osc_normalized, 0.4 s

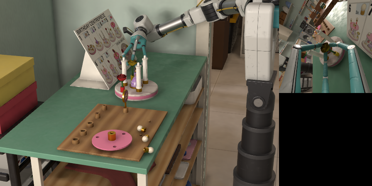R 596 -200 111, -17 92 -35, 23 -31 -92, 28, tips 0 -20 198, 18 10 198, -18 10 198. Camera -169 1614 813, 34 -85 -40, -93 -37 -2

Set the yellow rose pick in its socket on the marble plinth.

[-0.004, 0.001, -0.061, 0.000, 0.000, 0.000, 0.85, 0.000, 0.000, 0.000, 0.000, 0.000, 0.000, 0.000, 0.000, 0.000]
